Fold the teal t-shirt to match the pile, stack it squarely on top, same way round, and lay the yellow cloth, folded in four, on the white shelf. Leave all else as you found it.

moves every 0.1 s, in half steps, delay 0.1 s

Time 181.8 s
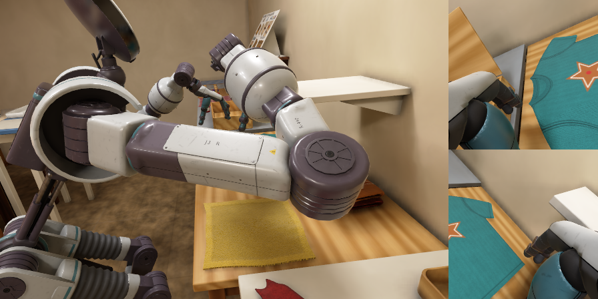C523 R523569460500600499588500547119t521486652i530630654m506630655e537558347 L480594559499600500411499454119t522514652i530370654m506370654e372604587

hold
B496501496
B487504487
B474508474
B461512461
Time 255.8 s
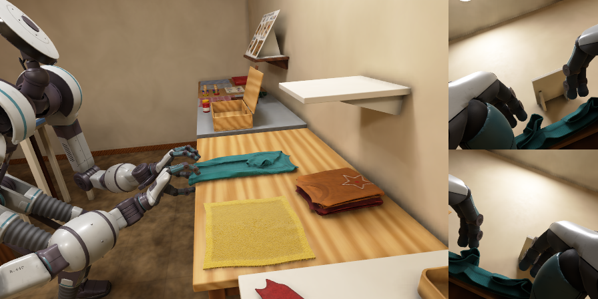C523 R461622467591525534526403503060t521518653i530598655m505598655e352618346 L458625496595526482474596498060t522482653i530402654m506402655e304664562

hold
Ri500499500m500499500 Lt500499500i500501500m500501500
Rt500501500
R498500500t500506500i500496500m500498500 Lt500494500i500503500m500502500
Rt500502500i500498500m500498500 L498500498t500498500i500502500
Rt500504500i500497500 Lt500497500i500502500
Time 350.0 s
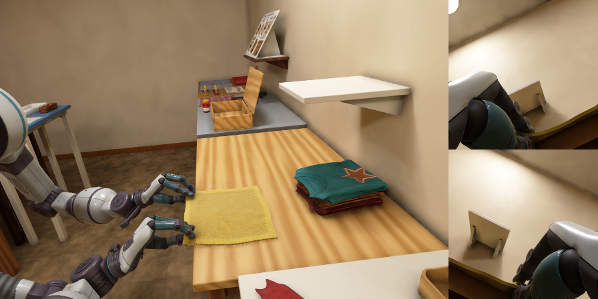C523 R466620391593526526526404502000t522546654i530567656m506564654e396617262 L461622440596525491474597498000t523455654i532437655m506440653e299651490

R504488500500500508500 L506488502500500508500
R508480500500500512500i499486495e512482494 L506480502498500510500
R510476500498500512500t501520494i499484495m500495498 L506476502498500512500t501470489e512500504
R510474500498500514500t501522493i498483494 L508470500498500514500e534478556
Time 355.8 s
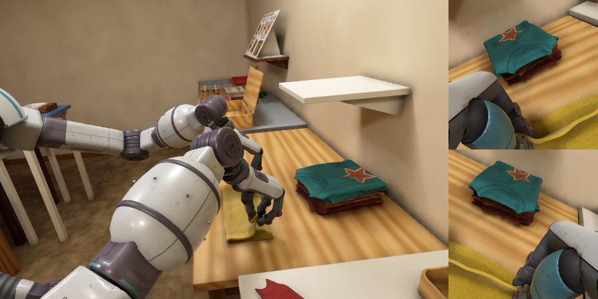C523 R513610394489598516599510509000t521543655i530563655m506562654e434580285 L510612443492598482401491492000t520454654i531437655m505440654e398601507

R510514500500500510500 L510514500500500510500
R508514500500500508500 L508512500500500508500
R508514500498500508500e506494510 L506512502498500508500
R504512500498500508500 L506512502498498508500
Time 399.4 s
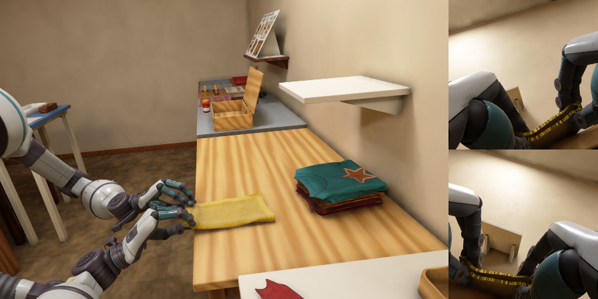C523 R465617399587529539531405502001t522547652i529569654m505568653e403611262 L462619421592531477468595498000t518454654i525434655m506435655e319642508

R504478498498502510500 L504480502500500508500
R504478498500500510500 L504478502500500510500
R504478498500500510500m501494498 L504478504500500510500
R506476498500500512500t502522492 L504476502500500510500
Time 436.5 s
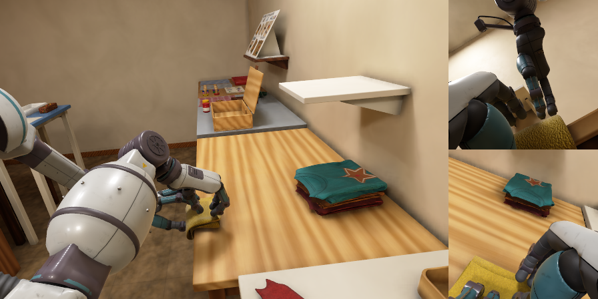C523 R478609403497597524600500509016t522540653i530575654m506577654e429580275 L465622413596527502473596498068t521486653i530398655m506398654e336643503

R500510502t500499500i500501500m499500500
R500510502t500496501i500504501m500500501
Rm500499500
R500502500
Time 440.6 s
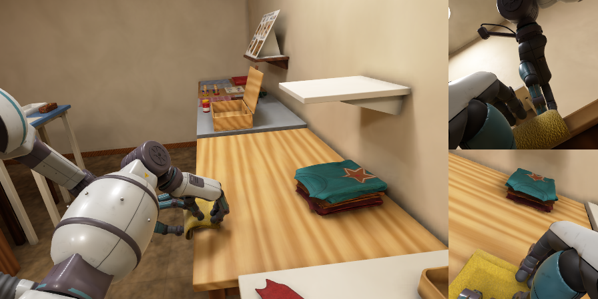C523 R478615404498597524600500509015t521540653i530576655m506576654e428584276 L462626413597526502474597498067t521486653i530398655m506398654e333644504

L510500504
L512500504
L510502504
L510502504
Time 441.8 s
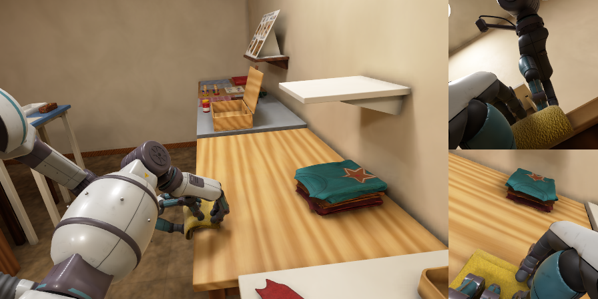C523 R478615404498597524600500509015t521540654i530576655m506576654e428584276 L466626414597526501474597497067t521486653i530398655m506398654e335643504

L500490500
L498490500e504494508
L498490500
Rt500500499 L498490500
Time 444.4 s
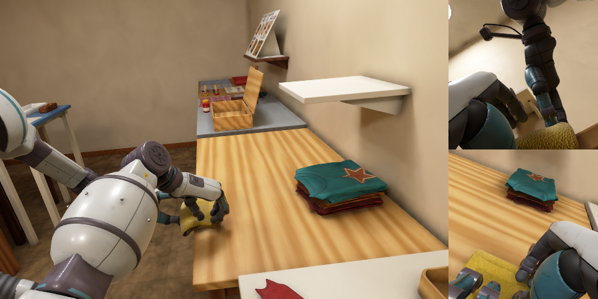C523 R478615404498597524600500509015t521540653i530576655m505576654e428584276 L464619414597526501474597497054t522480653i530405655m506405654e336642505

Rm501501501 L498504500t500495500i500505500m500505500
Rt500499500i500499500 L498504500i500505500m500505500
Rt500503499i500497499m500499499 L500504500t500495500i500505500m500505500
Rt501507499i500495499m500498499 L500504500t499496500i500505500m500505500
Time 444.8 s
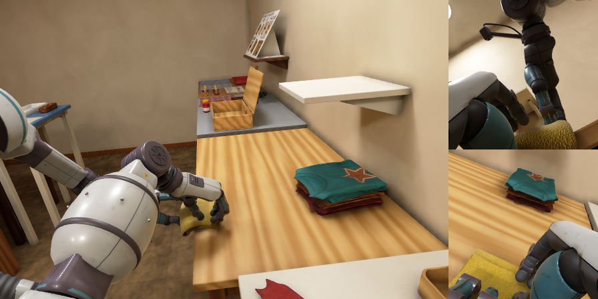C523 R478615404498597524600500509015t521540653i530576655m506576655e428584276 L464619414597526501474597497043t522475653i530412655m506411654e335643505

L498504500t499495500i500505500m500505500
Ri500497499m500498500 L498504500t500495500i500505500m500505500
L500504500t500494500i500505500m500505500
Rt499500500 L500504500t500495500i500505500m500505500
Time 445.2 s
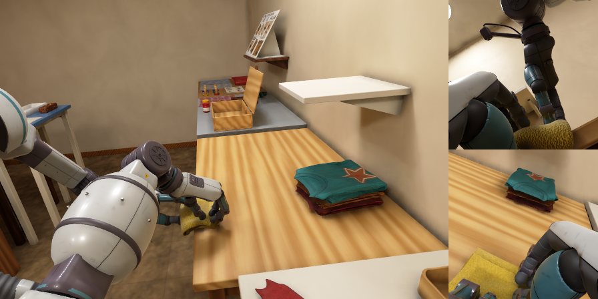C523 R478615404498597524600500509007t522545652i530571654m506574654e428584276 L464620414597526501474597497032t521470653i530418655m506418655e335643505

Rt499499500i500501500 L498504500t500494500i500505500m500505500
Rt499498500i500502501 L498504500t500495500i500505500m500505500
L500504500t500494500i500505500m500505500
Rt500498501m500500501 L500504500t500494500i500505500m500505500
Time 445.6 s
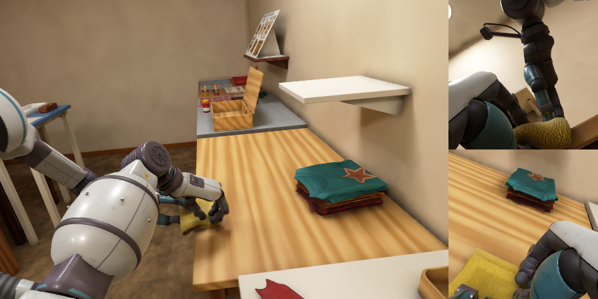C523 R478615404498597524600500509007t522544652i530571653m506573654e428584276 L463621414597526501474597497020t521465654i530424655m506424655e334643505

Rt500498501 L498504500t500493500i500506500m500506500
Rt500498501i500501501 L498504500t500492499i500507499m500506499
L500504500t501496499i500508499m500506499
Li500503499m500507499
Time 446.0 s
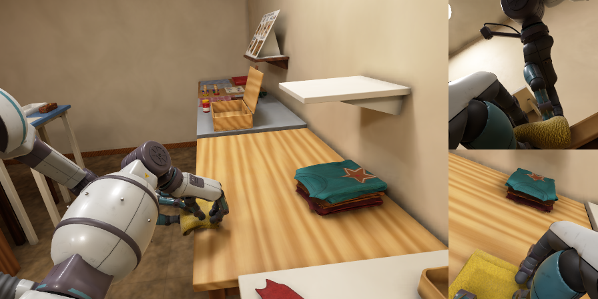C523 R478615404498597524600500509010t522543653i530572654m506573654e428584276 L463622414597526501474597497014t520462655i530428656m506429655e334643505

hold
L500502500t501490498i499505499m500502499
Lt502480495i499512496m501504497
Lt503472491i499518493m501508495
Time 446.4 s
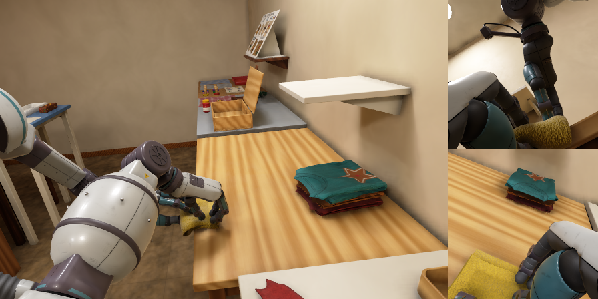C523 R478615404498597524600500509010t522542653i530573655m506573654e428584276 L463622414597526501475597497013t520464654i530429655m505431656e334643505

Lt504470489i499519492m501510495
Lt504471490
hold
hold
R500498500
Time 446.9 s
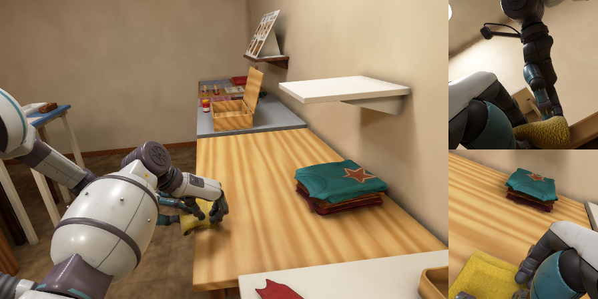C523 R478615404498597524600500509010t522542653i530573655m506573654e428584276 L463622414597525501475597497008t519459654i528431655m506431655e334643505

R500494500
R502490500
R502488500i500499500m500499500
R502486498
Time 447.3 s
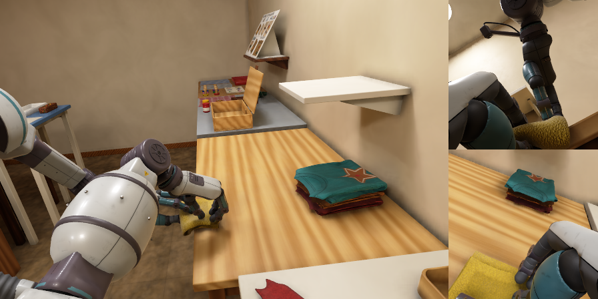C523 R478614404497597524600500509011t522542653i530573655m506573655e428583276 L463622414597525501475597497008t519459654i528431655m506431655e334643505

R502486496
R504484496i500502500m500502500
R504484494i500503500
R502484494t500496500i500506500m500506500
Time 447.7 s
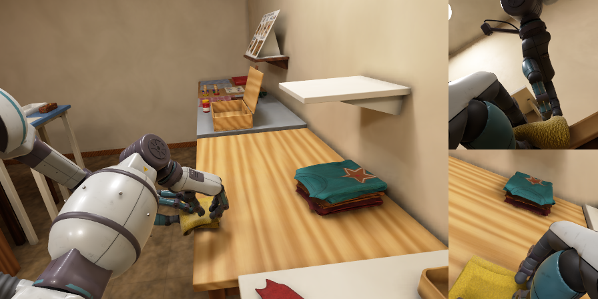C523 R478610403498597524600500509011t522542653i530573655m506573655e429582276 L463622414597525501475597497008t519459654i528431655m506431655e334643505

R502482492t500499500i500502500m500502500
R504482490498500498500t500496500i500504500m500504500
R504482486498500496500t500499500i500501500m500501500
R502482482498500494500t500495500i500505500m500504500
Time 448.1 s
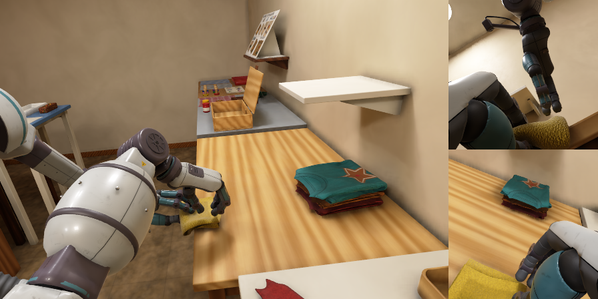C523 R479607401498597524600500509017t522540653i530577655m506577655e429580274 L463622414597525501475597497008t519459654i528431655m506431655e334643505

R504482476496502492500t500498500i500501500m500501500e496482482
R504482470496502492500t500496500i500504500m500504500e494478480
R504482466496500494500t500499500i500501500m500501500
R504482462496500494500t500496500i500504500m500504500
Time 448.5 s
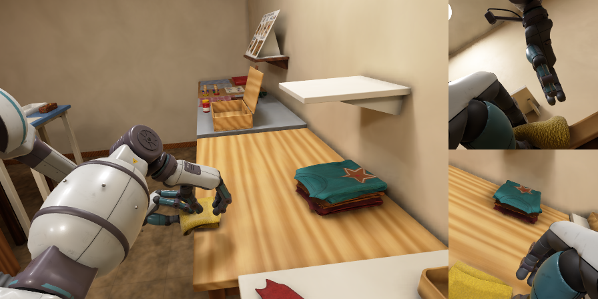C523 R480603396504598521600495508024t521536653i530580655m506580655e428577271 L463622414597525501475597497008t519459654i528431655m506431655e334643505

R504482460496500492500t500499500i500501500m500501500
R504484458496500492500t500495500i500504500m500504500 L500496500
R504484458496500492500t500499500i500501500m500501500 L500492500e508494506
R504486460496500492500t500495500i500504500m500504500 L502488500e508494506
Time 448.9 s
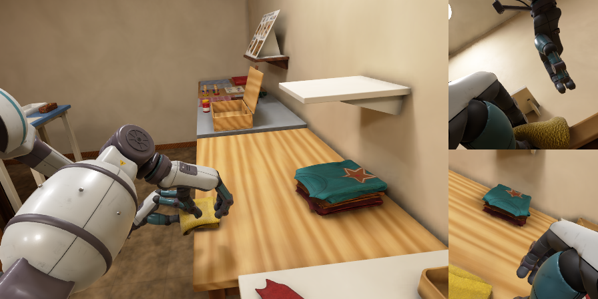C523 R481599386510598518599489508032t521532653i530584655m506584655e424574264 L463621414597526501474597497008t519459654i528431655m506431655e334643505

R502486462496500492500t500499500i500501500m500501500 L502484500
R502486462496502492500t500496500i500504500m500504500 L502482500
R502486462496502492500t500499500i500501500m500501500e482484472 L502480502
R502488462496500494500t500496500i500504500m500504500 L504478502
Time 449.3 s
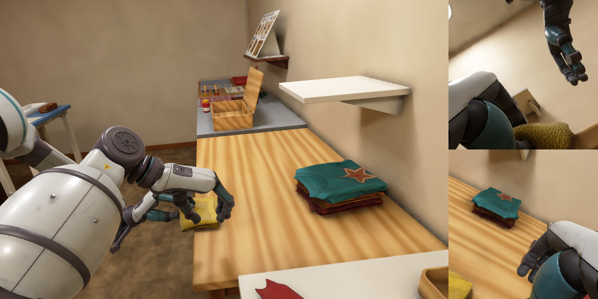C523 R482596378516597516598483508038t521529653i530587655m506587655e419572257 L463618414597526501474597497008t519459654i528431655m506431655e335642505

R500490462496500494500t500499500i500501500m500501500 L506476502502500500500
R500488464496502492500t500496500i500504500m500504500 L506474502
R500490464496502492500t500499500i500501500m500501500 L506472504
R500490464496500494500t500495500i500504500m500504500 L506468504
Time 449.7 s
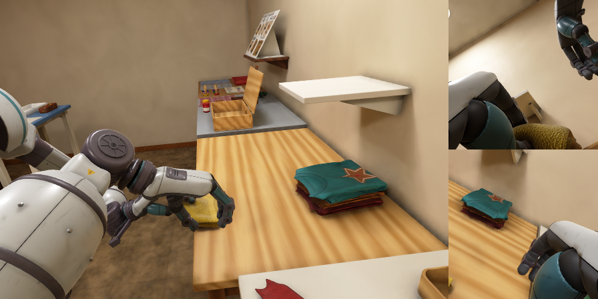C523 R482593370522597513597477508043t521526653i530590655m506590655e415569251 L465613415597526502474597498008t519459654i528431655m506431655e337641506

R500492464496500494500t500499500i500501500m500501500 L508466506e518490508
R500492466496500494500t501496500i500504500m500504500 L510462508500500502500
R500494468498502494500t501499500i500501500m500501500e478488476 L514458510
R500494472498502494500t500496500i500504500m500504500 L516456512
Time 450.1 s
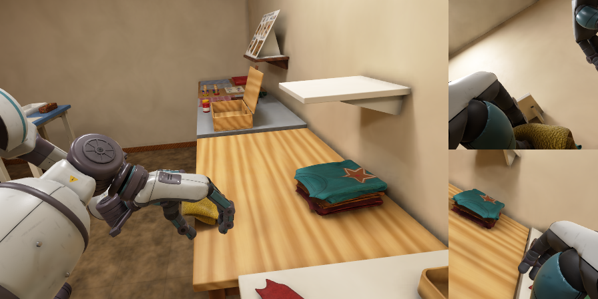C523 R482591362526596510596473508050t521523653i530593655m506593655e409568245 L467605416596527502473596498008t519459654i528431655m506431655e341640507

R500494472498500496500t500499500i500501500m500501500 L518452514
R500494476498500496500t500496500i500504500m500504500 L520450518e528478514
R500496478498500496500t500499500i500501500m500501500 L522448518e532474518
R500498488498500498500t500495501i500504500m500504500 L524446520
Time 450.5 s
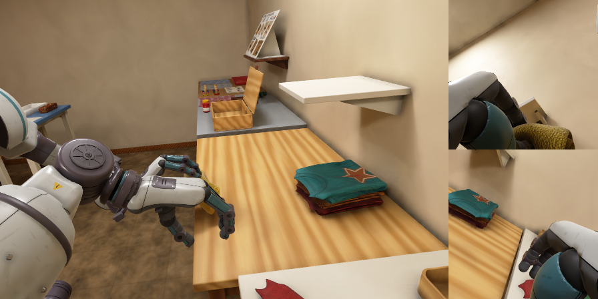C523 R482590356530595509595470508055t521521653i530596655m506596655e405566240 L471594420596527502473596498008t519459654i528431655m506431655e346637509

Rt500499501i500501500m500501500 L524446520500500502500
R500502500t500496500i500504500m500504500 L524444520
Rt500499500i500501500m500501500 L526444518e536472516
Rt500496500i500504500m500504500 L526444518e538468516
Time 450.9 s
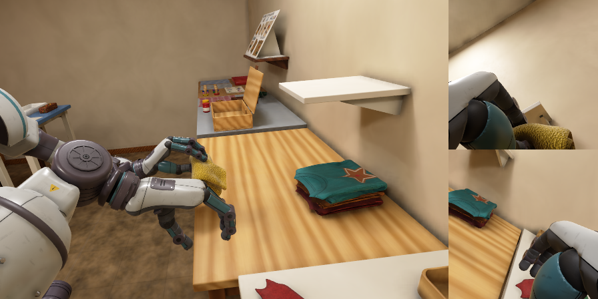C523 R482590355530595508595469508062t521517654i530599655m506599655e404566239 L476582424596528502472596498008t519459654i528431655m506431655e353632512

Rt500499500i500501500m500501500 L524446520e536468512
Rt500496500i500504500m500504500 L524444520e534470512
Rt500499500i500501500m500501500 L526442520e536468512
Rt500495500i500504500m500504500 L528442520500500502500e536466512
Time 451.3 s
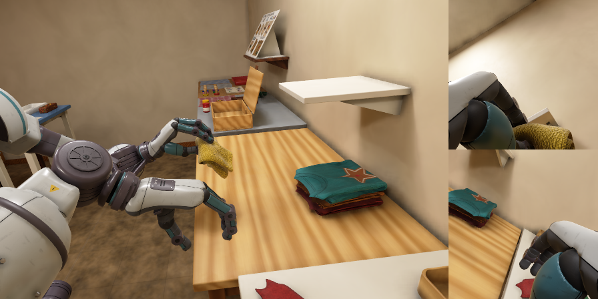C523 R482590355530595508595469508068t521514654i530602655m506602655e404566239 L482570428596528502472596498008t519459654i528431655m506431655e361625515

Rt500498500i500501500m500501500 L528442520e536466510
Rt500495500i500504500m500504500 L528442522e534464510
Rt500498500i500502500m500502500 L528444522500498500500e534464510
Rt500495500i500505500m500505500 L528444520e534464508
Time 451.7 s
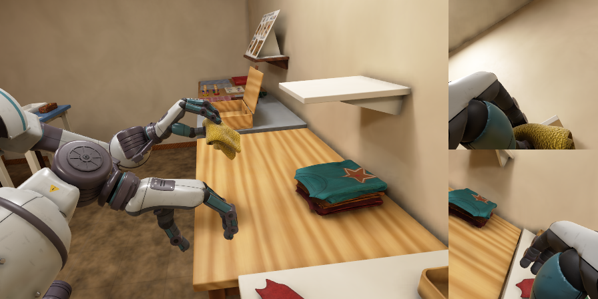C523 R482590355530595508595469508075t521510654i530605655m506605655e404566239 L489558433596529502471596498008t519459654i528431655m506431655e369617518

Rt501493500i500507500m500507500 L528446518e532466508
Rt501490500i500510500m500510500 L530448518e530466506
Rt500489500i500511500m500511500 L530450518e530466504
Rt500489500i500510500m500511500 L530452518e528468502
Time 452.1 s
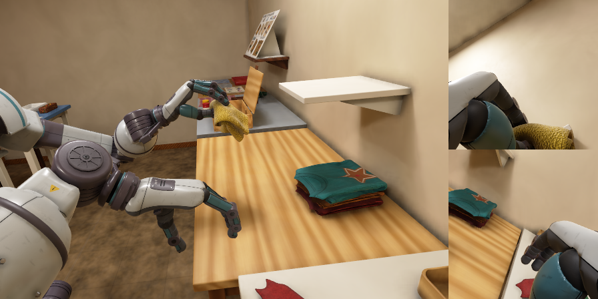C523 R482590355530595508595469508092t522502654i530615655m506614655e404566239 L495546437596529503471596498008t519459654i528431655m506431655e376610520

Rt500489499i500511500m500511500 L530454516500500502500e528470500
Rt500490498m500511499 L532456514e528470500
Ri500505499 L532458514500498500500e528470498
Ri500504499 L532462514
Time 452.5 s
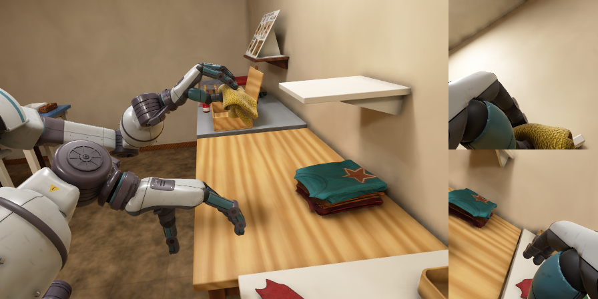C523 R482590355530595508595469508119t521488652i530627654m506628654e404566239 L502537440595530503470595498008t519459654i528431655m506431655e382603520

Rm500501500 L532462512
L532464512
L530466512500500502500
L530470512
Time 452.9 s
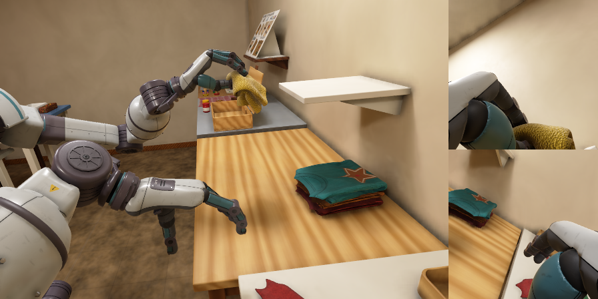C523 R482590355530595508595469508119t521486652i530630653m506631654e404566239 L509529443595530504470595497008t519459654i528431655m506431655e388598519

L530470510
L530472510e520476496
L528474510500498500500e518476498
L526476508
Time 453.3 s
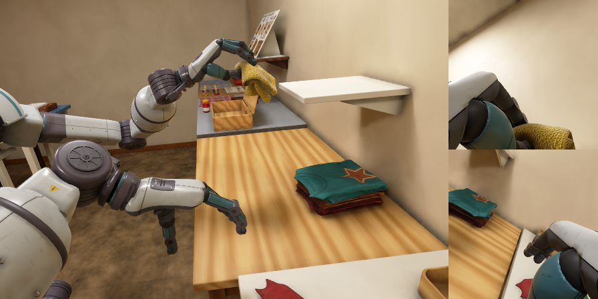C523 R482590355530595508595469508119t521486652i530630653m506631654e404566239 L516522445595531504469595497008t519459654i528431655m506431655e392593518

L524478506
L522480506
L520484506
L512490504
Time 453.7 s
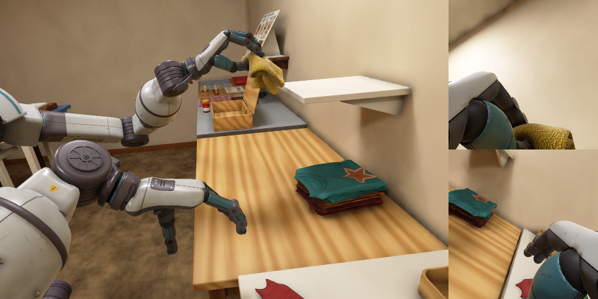C523 R482590355530595508595469508119t521486652i530630653m506631654e404566239 L521518447595531505469595497008t519459654i528431655m506431655e396589516

hold
hold
hold
hold
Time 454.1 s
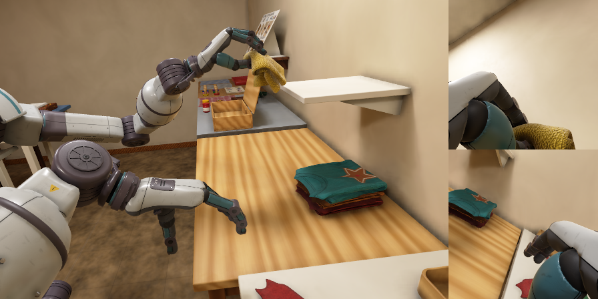C523 R482590355530595508595469508119t521486652i530630653m506631654e404566239 L522517447595531505469595497008t519459654i528431655m506431655e397588516

hold
hold
hold
hold
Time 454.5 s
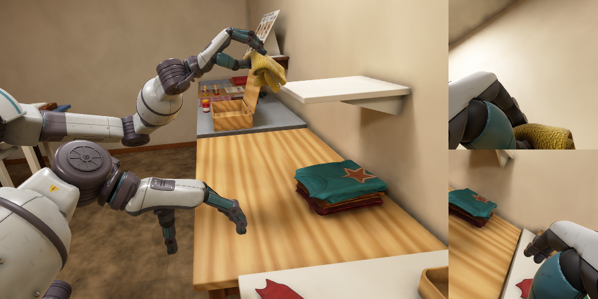C523 R482590355530595508595469508119t521486652i530630653m506631654e404566239 L522517447595531505469595497008t519459654i528431655m506431655e397588516

hold
hold
hold
hold
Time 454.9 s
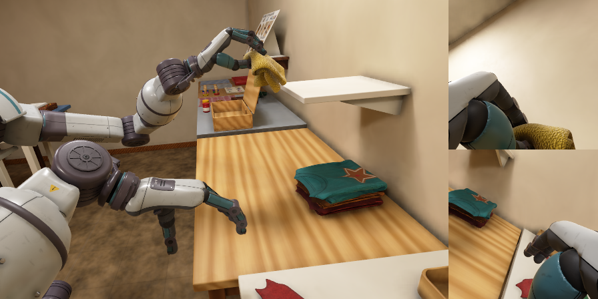C523 R482590355530595508595469508119t521486652i530630653m506631654e404566239 L522517447595531505469595497008t519459654i528431655m506431655e397588516

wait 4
L504494500
L508486502
L510482502
L512480504
L516480504
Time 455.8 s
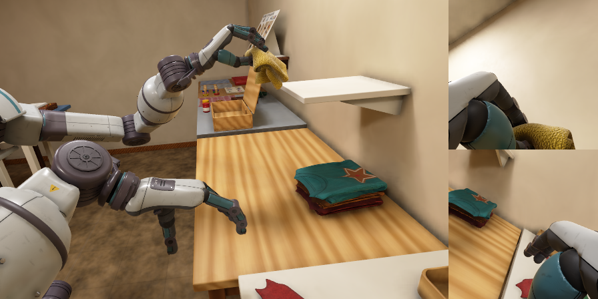C523 R482590355530595508595469508119t521486652i530630653m506631654e404566239 L523515447595531505469595497008t519459654i528431655m506431655e398587515

L518480504
L520484504e512482496
L524488506e512482496
L528490508
